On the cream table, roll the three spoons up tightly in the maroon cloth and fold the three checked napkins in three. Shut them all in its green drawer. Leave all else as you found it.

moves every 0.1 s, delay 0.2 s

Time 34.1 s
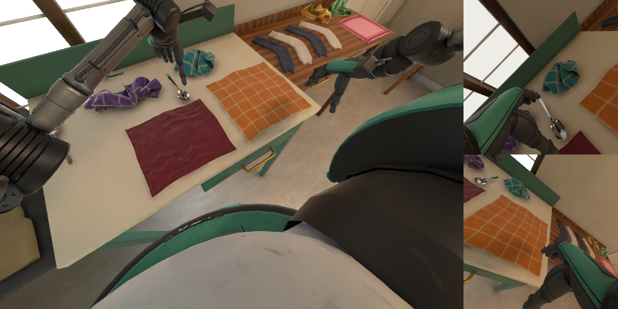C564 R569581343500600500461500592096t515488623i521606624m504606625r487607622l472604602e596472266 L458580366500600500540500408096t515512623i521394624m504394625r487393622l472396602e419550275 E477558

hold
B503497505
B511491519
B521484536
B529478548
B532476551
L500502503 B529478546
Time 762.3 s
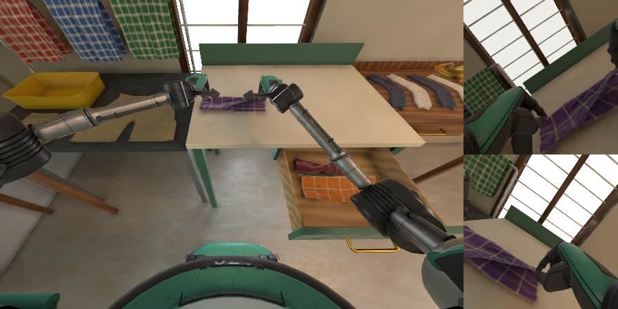C555 R526589387489588547499453588000t514542623i517554624m506545563r490543556l478542551e578579274 L472589390516588546491547412000t514457624i519449626m506455563r490458556l478458551e401546288 E500548

R501486501497500500500 L500487500497499500500t502497499i501504499m500500501r500500501l501500501
L500493500t502497498m500501504r500501503l501501503
R500498500i502487495 L500498500t501496498i501504499m500501505r500501504l501502503
Lm500501504r500501503l500501503
Ll500501502
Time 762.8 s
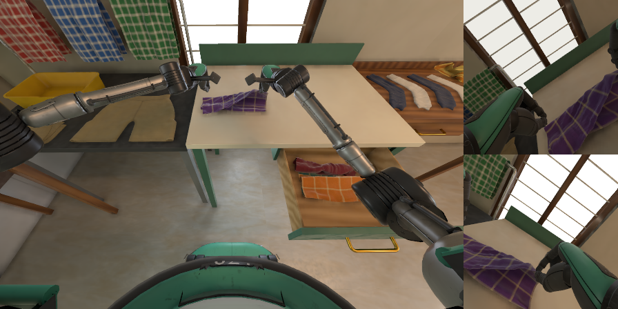C555 R526583388489590542498458591000t514543623i517554624m506545563r490543556l478542551e578575278 L472583390515590541492543410000t514459624i518449626m506455564r490458558l478458552e402540290 E500548

Rt502513495
Lm500500501r500500501
hold
Lt501496499i501503499
hold
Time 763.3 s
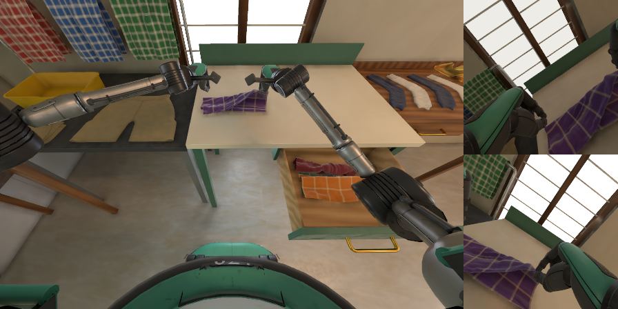C555 R526583388489590542498457590000t514542623i516553624m506545563r490543556l478542551e578575278 L473582390515590541492543410000t514460624i517449626m506456568r490459560l478460555e402540290 E500548

R501499500
Lt501496499i500501500
Lt501497499i500499500m500500502r500501501l501500501
R500500499 Lt501496498i500501499r500501502l501500502
Re504498501 Lt500496498m500500501r500500501l501500501
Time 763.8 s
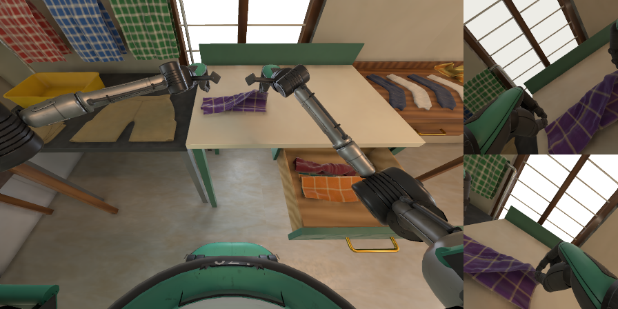C555 R526583388489590542498457590000t514543623i516553624m506545563r490543556l478542551e578575278 L473582390515590541492543410000t514461624i518450625m506456568r490458560l478460555e402540290 E500548

hold
Lm500500499r500500499l500500499
Lr500500499
Lm500500499
hold
L500503500498500501500t501498500i501502500
L499508499494500502500t501503500i500497501m500500502r500500502l500500502
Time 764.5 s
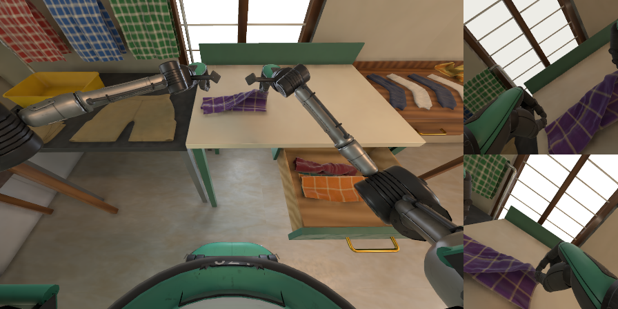C555 R526582388489590542499457590000t514543623i516553624m506545563r490543556l478542551e579574278 L473582390515590541492543410000t514459623i518448625m506456569r490459561l479460555e402540290 E500548

L499514499490499502500t500508500i499491501m500500505
L499519499487498502500t500515500i498484500m500500505
L500522499486498503500t500506501i498493500m500500504r500500502l500500502e514494509
L500523499486498503500t500507500i498493499
L499523499487498502500t501505500i499494499r500500502
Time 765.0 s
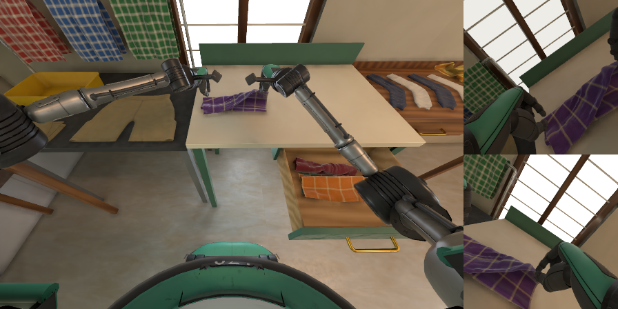C555 R526582388489590542498457590000t514543623i516553624m506545563r490543556l478542551e579574278 L472587390513594532492533406000t514464623i518443626m506456572r490459563l478460557e404539292 E500548

L499523498488498501500i499494500
L499521498491499500500r500501501l501501501
L499519499493499500500r500501501
L499513499495499500500
hold
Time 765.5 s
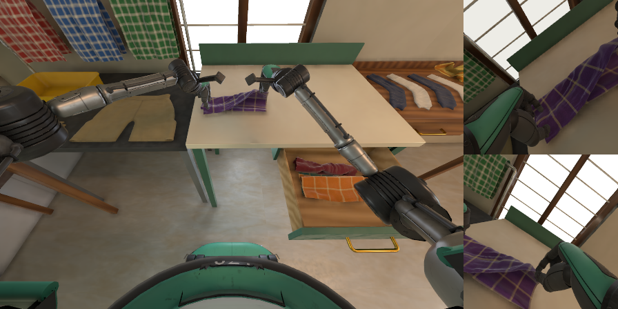C555 R526582388489590542498457590000t514543623i516553624m506545563r490543556l478542551e579574278 L472600388509599509494510401017t515475624i515430626m506456574r490459565l478460559e411540295 E500548

Lt500500501
hold
L500500500
hold
L501502500
L501502500
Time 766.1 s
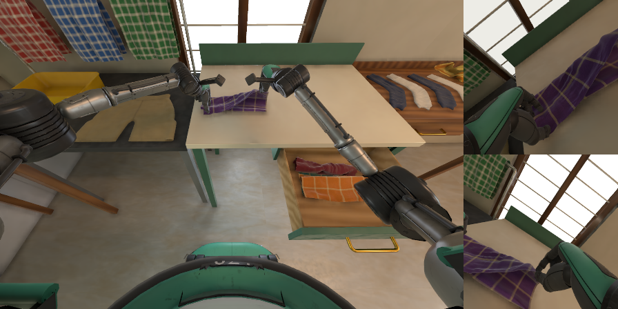C555 R526582388489590542498457590000t514543623i516553624m506545563r490543556l478542551e579574278 L471603388509599505495505400017t515476625i515430626m506456574r490460566l479461560e413541296 E500548

L500502500i500501500
L499502500
L500503500
L500503500
L500504499i500500499
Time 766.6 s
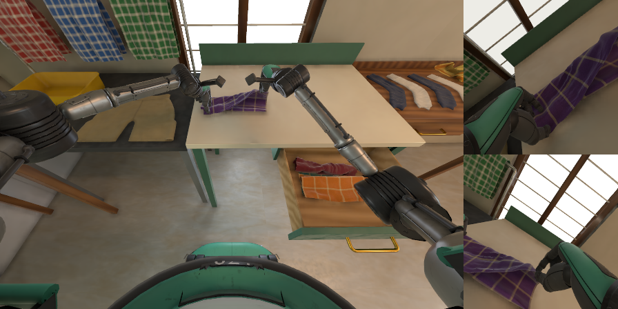C555 R526582388489590542498457590000t514543623i516553624m506545563r490543556l478542551e579574278 L472604388509599505495505400017t515475625i515431626m506456574r490460566l479461560e413541296 E500548

Lt500498499i499502499
Lt500498500
R500500501 L500503500t501497500i500502500
L500503499t501491498i501508498m500500498r500499498l500500499
Lt501485496i502514496m500500497r500500497l500500497
Lt501484496i502515496m500500497l501500497
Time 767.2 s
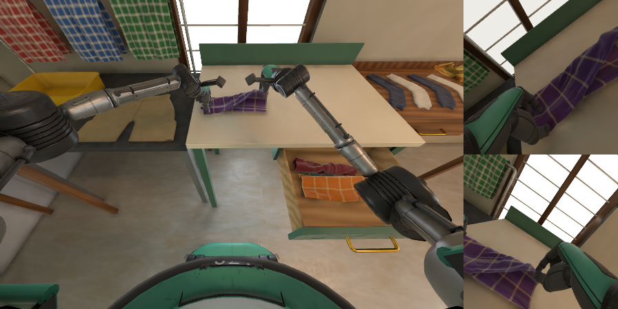C555 R526582388489590542498457590000t514543623i516553624m506545563r490543556l478542551e579574279 L472604388509599505495505400013t515473624i515433625m506456574r490460566l479461559e414542296 E500548

L499501500m500500497r500500497
Li501507498m500500497r500500497l501499497
L500502499t501494498m500500497
Lt500497500i500503500m500500497r500500497l500500498
Lt500500501i500500501m500500497r500500497l500500498
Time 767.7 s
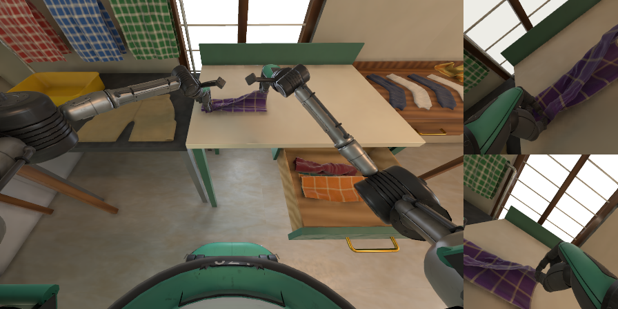C555 R526582388489590542498457590000t514543623i516553624m506545563r490543556l478542551e579574278 L472605388509599505495505400000t516460622i517445622m506456569r491460561l479460555e413542296 E500548

Lt500502501i500498501m500500497
L499503500i500498501r499499499l500499499
Lt500503501i499498501m500500499r499498500l500499500
Li499498501m500500501l500499501
L500503499t499505501i499496501m500499503r500500503l501501503
Lt499507502i499495502m500500509r500501508l501502507
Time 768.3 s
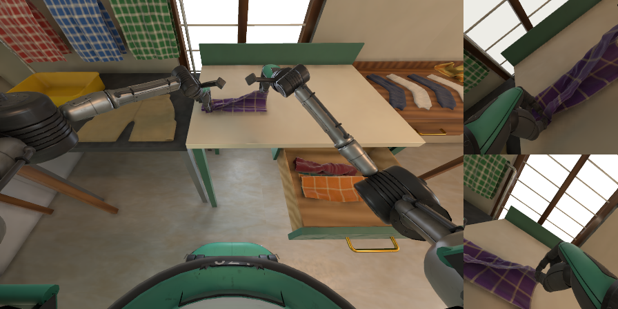C555 R526582388489590542498457590000t514543623i516553624m506545563r490543556l478542551e579574279 L472605388509599505495506400000t516461622i516444624m507456565r490459558l479459553e413542296 E500548

Lt499508503i499495502r500501507
L499503499t499505502i499497501
Lt500496499i501506498m499500500r500499500l500499500
Lt501489497i502513496m500500497r500500497l500500497
L500503499t501489497i502513496
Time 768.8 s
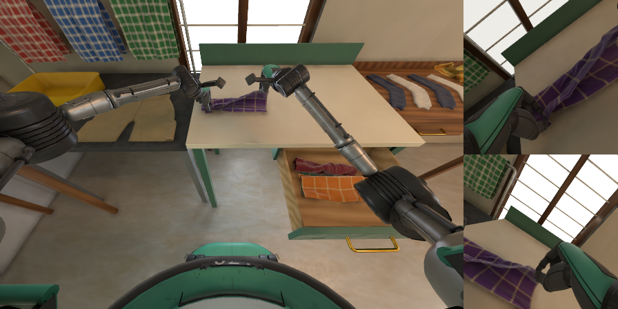C555 R526582388489590542498457590000t514543623i516553624m506545563r490543556l478542551e579574279 L472605388509599505495506400000t515463624i515440625m507456574r490460566l479461560e413542296 E500548

L500502499t501489496i502511496m500500497r500500497l501500497
L500503499t501488495i502512495m500500497r500500497l501499497
Li502513495m500500497
Lm500500497r500500497l500500498
L500502498m500500497l500500498
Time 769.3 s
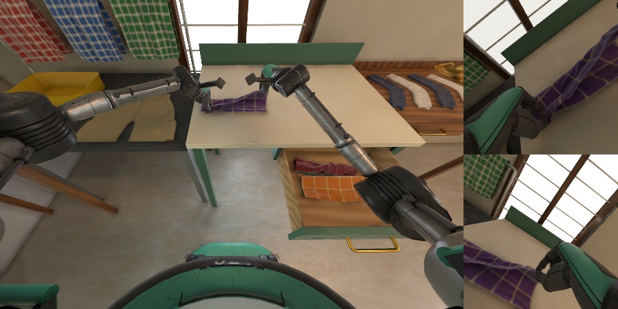C555 R526582388489590542498457590000t514543623i516553624m506545563r490543556l478542551e579574279 L472605387509599505495506400000t516459623i516445624m506456570r490460561l479460555e413542295 E500548

L500503498m500500497r500499497l500500498
Lm500500497l500499498
Lm500500497r500499498
Ll500499499
Lm500499498r499499499l500499499
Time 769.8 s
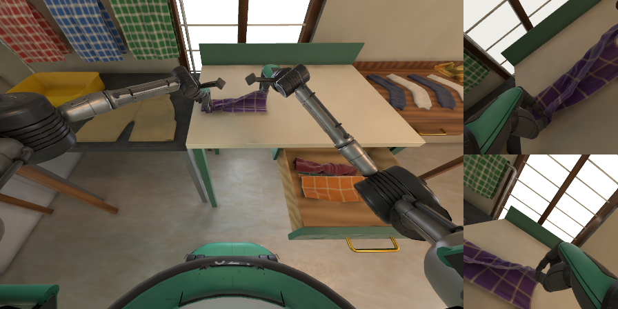C555 R526582388489590542498457590000t514543623i516553624m506545563r490543556l478542551e579574279 L472605387509599505495506400000t516459623i516445624m507456565r490459558l479460552e412542295 E500548

hold
Lr500499499l500499499
Lr500499499
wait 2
L500497500500500501500
L500491500501500501500
L500484501503500500500
L501480502504500500500
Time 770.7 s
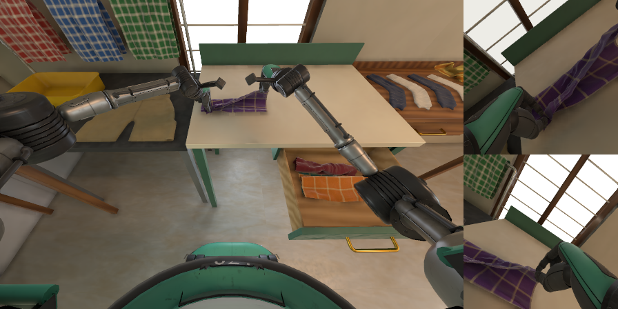C555 R526582388489590542498457590000t514543623i516553624m506545563r490543556l478542551e579574278 L472604387508600505495506400000t516460623i516445624m507455563r490457556l478458551e412542295 E500548

L501477502505500500500
L501476502505501499500
L501477502505501499500
L501479503505501499500
L501482502505501499500
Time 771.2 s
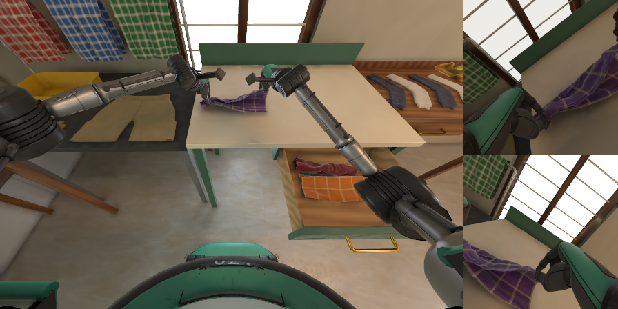C555 R526582388489590542498457590000t514543623i516553624m506545563r490543556l478542551e579574278 L472594388509599513495513401000t516460623i516445624m507455563r490457556l478458551e410539294 E500548

L501485502504501498500e495494498
L501491501503501499500
hold
hold
hold
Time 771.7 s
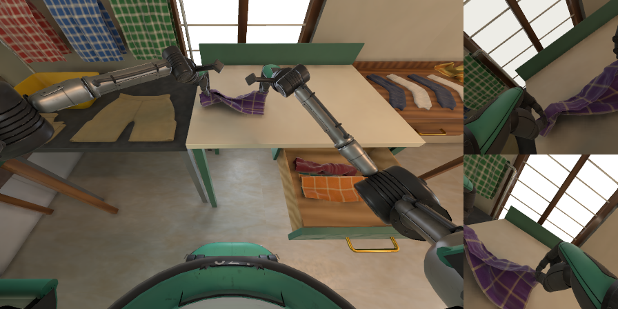C555 R526582388489590542498457590000t514543623i516553624m506545563r490543556l478542551e579574278 L473587389511597520493520402000t516460623i516445624m507455563r490457556l478458551e407536294 E500548

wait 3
R500503498499499500500 L500505499501499500500
R500507497498499500500 L499511498502499500500
R500510495497500500500 L499517498502499500500
R499512494497500500500 L499518499502499500500
R499514492497500500500 L499520498502499500500
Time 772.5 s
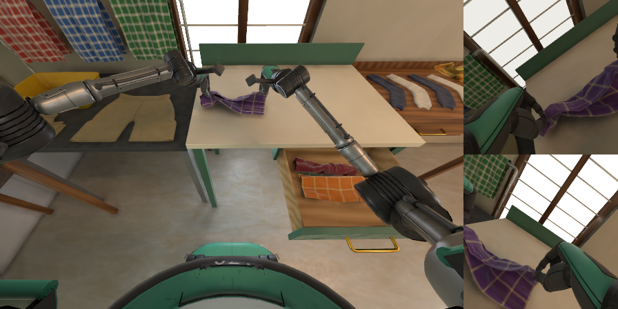C555 R526584387489591541498459591000t514543623i516553624m506545563r490543556l478542551e579574278 L472589389511597521494522403000t516460623i516445624m507455563r490457556l478458551e407538293 E500548

R499515491497500500500 L499520497
R499515490497500500500 L499520497
R499516490497500500500 L499518497e502505500
R499514490 L500515497
R499512491498500500500 L500511498
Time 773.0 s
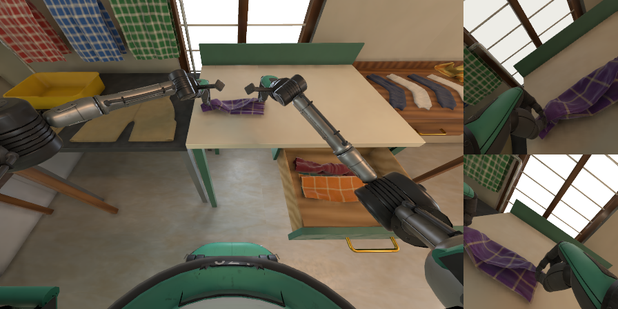C555 R526591383489593536498464593000t514543623i516553624m506545563r490543556l478542551e579576276 L472599388511597523495524403000t516460623i516445624m507455563r490457556l478458551e407543292 E500548

R500507494 L500507498
hold
R500500500
L500500500
hold
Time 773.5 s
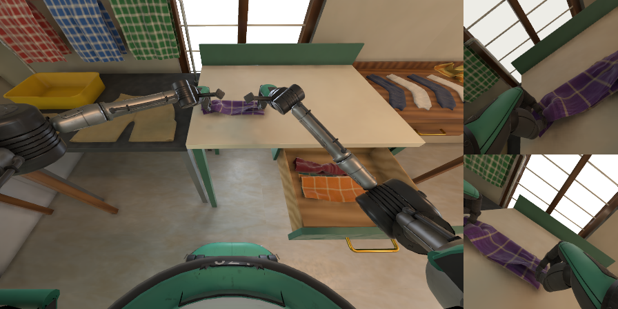C555 R526596380489594533498466594000t514543623i516553624m506545563r490543556l478542551e580578273 L472604387511597523495524403000t516460623i516445624m507455563r490457556l478458551e407545292 E500548

hold
L500500500
L500501500
hold
L500501500
L500502500
Lt501489496i502511496
Lt501490497i502510496
L500502499t501491497i502509497
L500502498t500494498i501506498m500500502r500500502l500501501
L500502498t499502500i499500500m500500504r500501504l501501503
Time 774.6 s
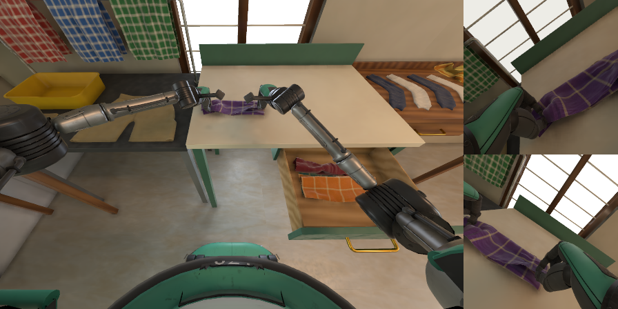C554 R525596380489594534498466594000t514543623i516553624m506545563r490543556l478542551e580578273 L472605388511597524495524403000t516459623i517445624m507455563r490457556l478458551e408545292 E500548

L500501497t499508502i499495501m500503508r500502508l501503506
L500501497i499495501m500501506r500501505l501502505
L500502497t499512502i499493501l500501503
Li499498500m500500502r500500502l500500502
L499503498t499515502i499496500m499500502
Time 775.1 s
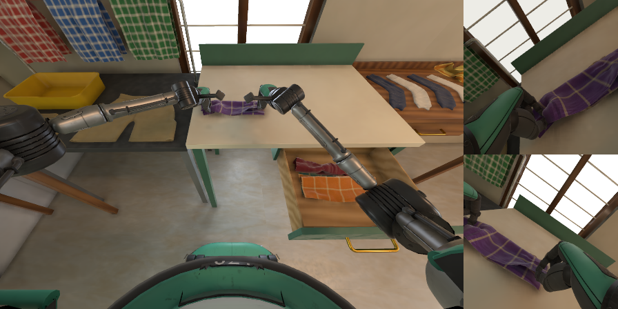C554 R525596380489594534498466594000t514543623i516553624m506545563r490543556l478542551e580578273 L472604387511597524495524403000t515462623i516440625m507457570r490459563l479461556e407545292 E500548

L499502497i500499500m499500502r500500502l500500502
L499503497t500517502i500496500m500500502r500500502
L500503497i500498500m500500502
L500504497t500517501i500496500r500501501l501500501
L500504496t500516501
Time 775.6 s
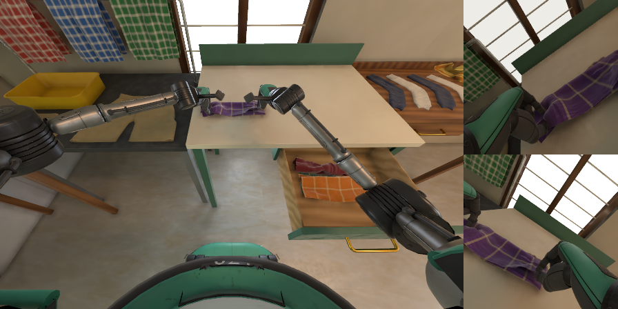C554 R525596380489594534498466594000t514543623i516553624m506545563r490543556l478542551e580578273 L472604386511597524495524403009t515470624i515435625m506456573r490459565l478461559e406545292 E500548

L499504495t499514501
L499504494t499512501
L499505494t499510501
L499505493t499508501
L499504493t499500500i500505499
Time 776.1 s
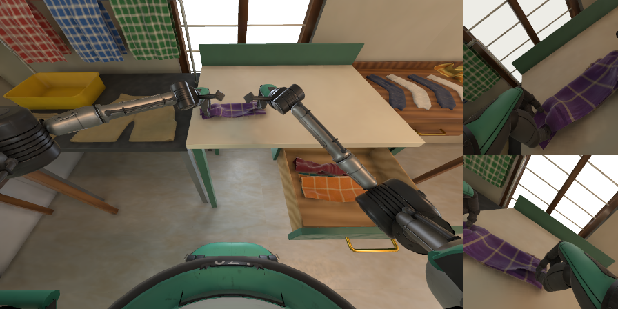C554 R525596380489594534498466594000t514543623i516553624m506545563r490543556l478542551e580578273 L472603384511597524495524403019t515478624i515432626m506456574r490460566l479461560e405545291 E500548

L499504493t500490499i501511497m500500497r500500497l500500498
L499504494t501484497i502516495l500500497
L499503494t501486497m500500497r500500497l501500497
L500501494t499506502i498489503m500500502r500500502l500500502
L500500494r500500502l500500502
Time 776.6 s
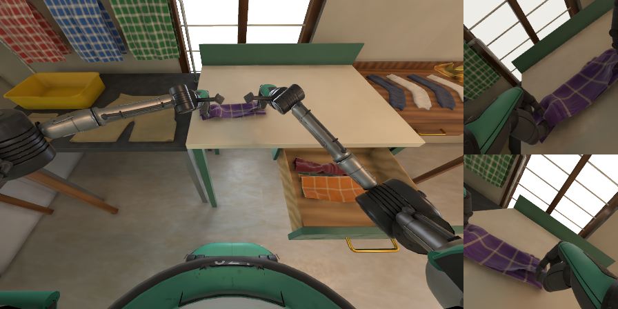C554 R525596380489594534498466594000t514543623i516553624m506545563r490543556l478542551e580578273 L472604381511597523495524403005t516469623i517443623m506456572r490460564l479461558e403545290 E500548

L500500494t499512503i498486503r500500502
L500503494t499510502m500500501r500500501l500500501
Lt499509502i500499500
Lt499510501
hold
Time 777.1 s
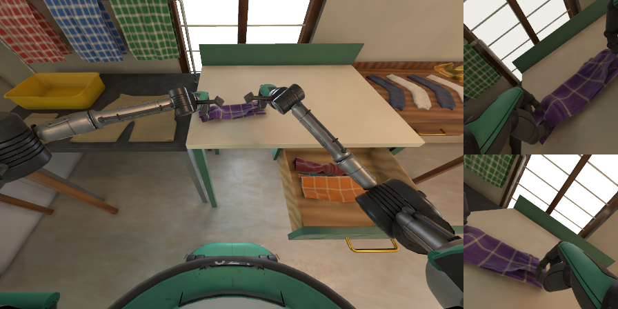C554 R525596380489593534498466594000t514543623i516553624m506545563r490543556l478542551e580578273 L472604378511597524495525403012t515471624i515432625m506456574r490460566l479461559e402546288 E500548

Lt500510501
R500499500 L499504499t500511502i500499500
R500495500 L499499498501499501500
R501490499 L499494497t499512502
R501485499 L500489497503500501500i500499500
R501482498 L499485497504500500500
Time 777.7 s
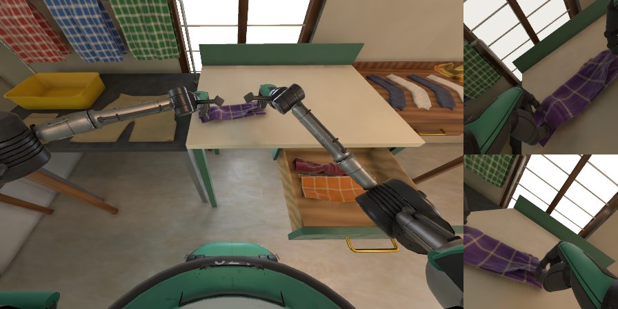C554 R525596380489594533498466594000t514543623i516553624m506545563r490543556l478542551e580578273 L471603378510597524495525403017t515476625i515431625m506456574r490460566l479461560e401545288 E500548

R501480497 L500483494505500500500t501496499i500499500
R500478497 L501484491505500500500t501494499i500498500
R500479497 L501486489504500500500t501494499
R499480497 L502489488504500500500
R500483497 L501492488504500500500
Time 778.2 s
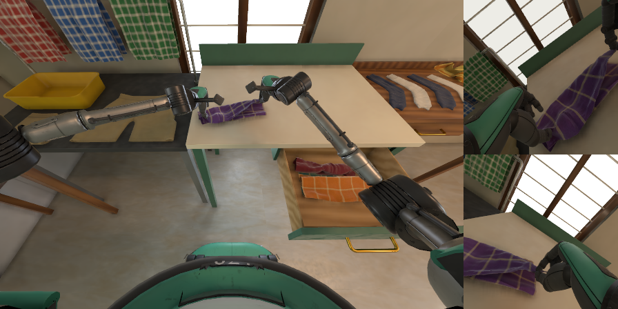C555 R526587379489593534498466594000t514543623i516553624m506545563r490543556l478542551e581576275 L471596376510595531496531405023t515481625i515430626m506456574r490460566l479461560e398544286 E500548

R499486498 L502494489504500500500
R500491498 L501496493
hold
L500500499
hold
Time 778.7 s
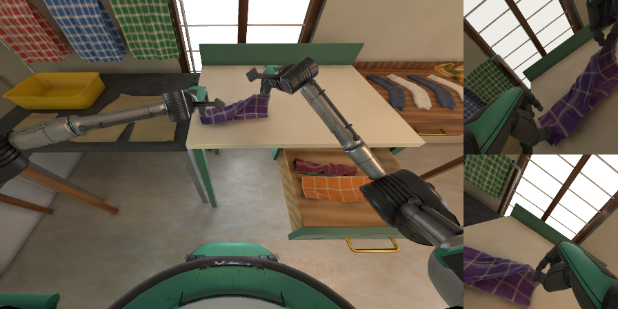C555 R526579378489594534498466594000t514543623i516553624m506545563r490543556l478542551e581574277 L472592371510593537496537407020t515478625i515429626m506456574r490460566l479461560e395545284 E500548

hold
L504500498502500499500
R500499500501499500500 L509501496503499499500t500499500i500501500e504502503
L513502495504499500500
R501498500500499500500 L514502495505498500500
R500498500500499500500 L515503494506498500500t500499500
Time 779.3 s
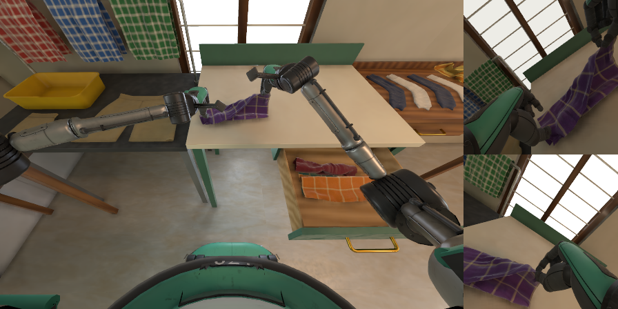C555 R526579378488593534497466594000t514543623i516553624m506545563r490543556l478542551e582574277 L474592370510592539496539408020t515478625i515429626m506456574r490460566l479461560e396545284 E500548

R500497499500499500500 L516504494507498499500i500501500
R500497499500499500500 L517504495507498500500
R500497499500499500500 L518505495507498500500
R500497500 L518505495508498500500
R500497499 L519507495508497500500e517512506
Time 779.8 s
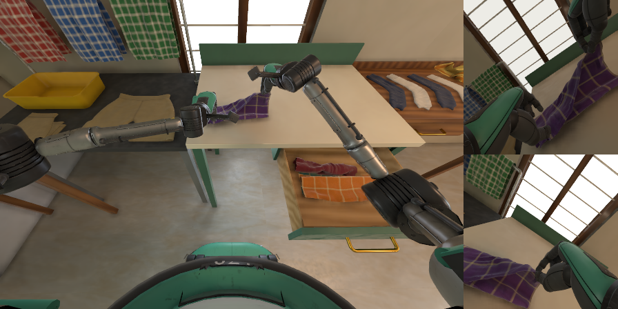C555 R526578377488593534496466594000t514543623i516553624m506545563r490543556l478542551e582574277 L481594367509587548499548412019t516477625i516430626m506456574r490460566l479461560e400550286 E500548

R499496499 L521508497509497500500e521513507
R499496499 L522510499509497500500e524514507
R499496499 L517508502508498500500
L512505505505498500500
L506502509
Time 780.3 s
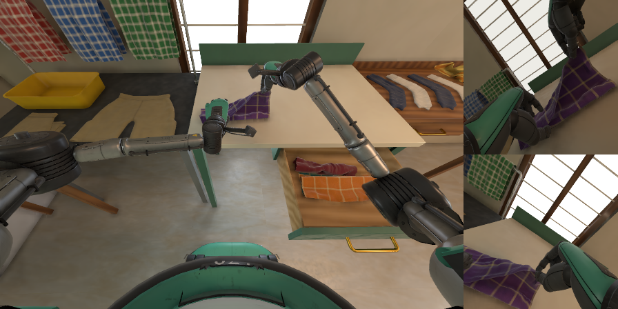C555 R525576377488593534495465594000t514543623i516553624m506545563r490543556l478542551e582573277 L491597366507579561503561421018t516477625i516430626m506456574r490460566l479461560e410557289 E500548

L503500512
L501499515
L501499515
L500500515
L498500514
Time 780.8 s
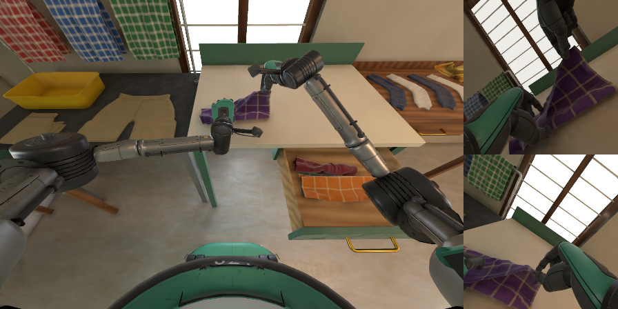C555 R525575377488593534495465594000t514543623i516553624m506545563r490543556l478542551e582573277 L495599371505576564505564423018t516477625i516430626m506456574r490460566l479461560e415559290 E500548

L499499509
hold
R500499500
hold
L500500500501500500500
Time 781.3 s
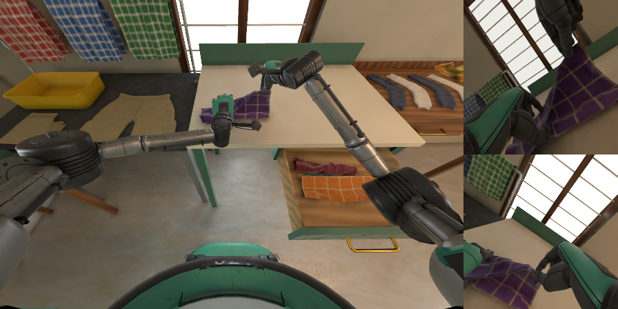C555 R525576377488593534495465594000t514543623i516553624m506545563r490543556l478542551e582573277 L495599377505577564505564423018t516477625i516430626m506456574r490460566l479461560e417559291 E500548

L500499500502500501500
L500499500504500501500e501498501
L500497500505500501500
L499497500506500500500
L498496499506500500500
L496496499507500500500
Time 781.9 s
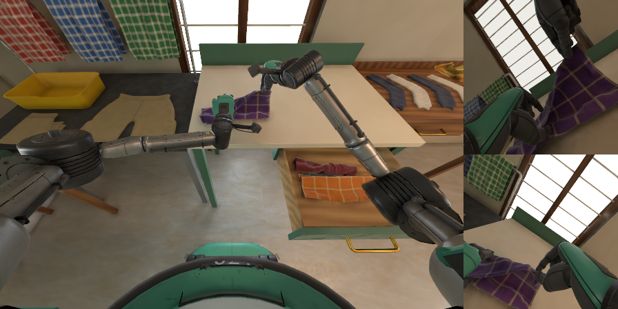C555 R525576377488593534495465594000t514543623i516553624m506545563r490543556l478542551e582573277 L495598377505573568504568427018t516477625i516430626m506456574r490460566l479461560e418558291 E500548

L494495498507500501500
L491496498507500501500
L490496497
L489497497502500500500
L489498497
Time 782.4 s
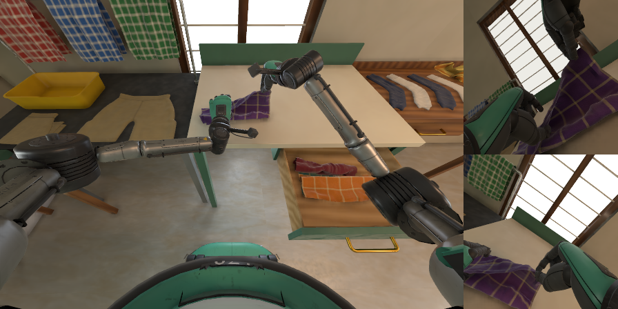C555 R525576377488593534495465594000t514543623i516553624m506545563r490543556l478542551e582573277 L492595377504564576503576436018t516477625i516430626m506456574r490460566l479461560e416559290 E500548

L489499498
L489499498
L489499498
L490500497e492496498
L491500497
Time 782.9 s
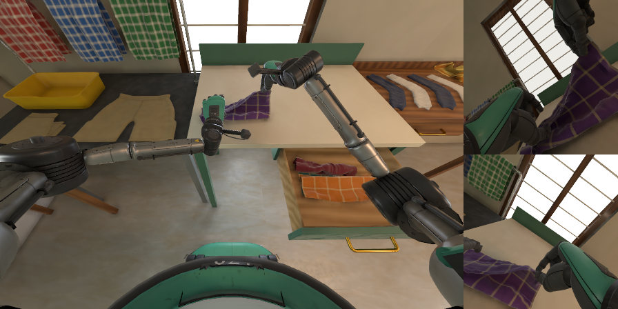C555 R525576377488593534495465594000t514543623i516553624m506545563r490543556l478542551e582573277 L486595376504564577503577436018t516477625i516430626m506456574r490460566l479461560e411559288 E500548

L491499498
L492499499
L493500498
L494500498
hold
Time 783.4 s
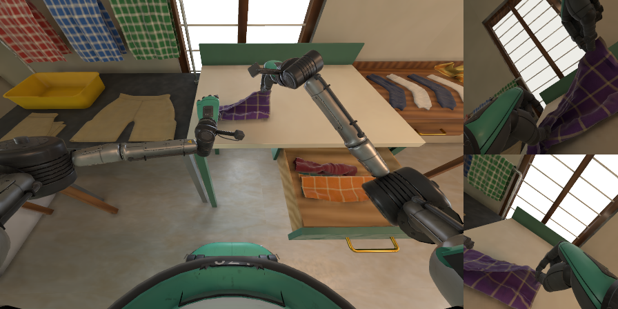C555 R525575377488593534495465594000t514543623i516553624m506545563r490543556l478542551e582573277 L482595375504564577503577436018t516477625i516430626m506456574r490460566l479461560e407557287 E500548

hold
hold
L498499501
L496499501
L495499501
L495499500500499499500
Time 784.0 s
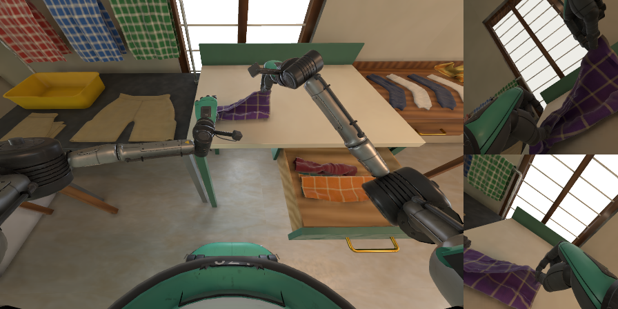C555 R525576377488593534495465594000t514543623i516553624m506545563r490543556l478542551e582573277 L480594374504564577503577436018t516477625i516430626m506456574r490460566l479461560e405557286 E500548

L495499500
L496499500
hold
hold
L500500500t500498500i500501500
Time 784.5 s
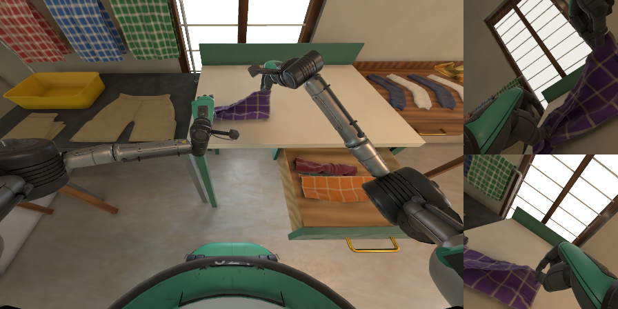C555 R525575377488593534495465594000t514543623i516553624m506545563r490543556l478542551e582573277 L478594375504564577504577436018t516477625i516430626m506456574r490460566l479461560e404557285 E500548

Lt500494499i500505499m500500499r500500499l500500499
Lt499497500i499502500m500501500r500499500l501500500
L500501499t500498499i500502499m500501500r500499500
L500502498t500494499i500506499m500500499r500500499l500500499
L500503497t500496500i500504500m500499500r500501500l500500501
L500502497l500500501
L500502498t500498501i500502501m500500501r500500501l500500501
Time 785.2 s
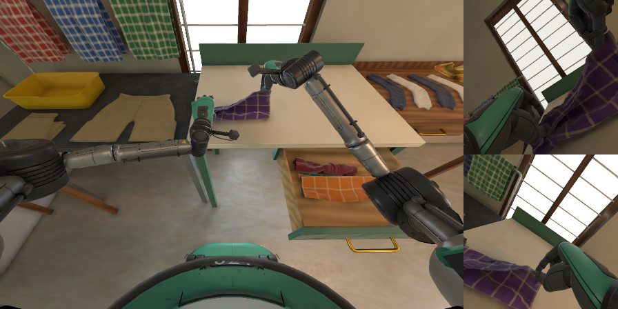C555 R525576377488593534495465594000t514543623i516553624m506545563r490543556l478542551e582573277 L478595374504564577504577436012t515473624i515433625m506457574r490459566l479461559e404557285 E500548

L500502498t499497500i500504500
L500502498t500496500i501505500
L500501498t500495500i501505500
L500501499t500496500i500504500
L500501499t500497499i500504499r500500499l500500499
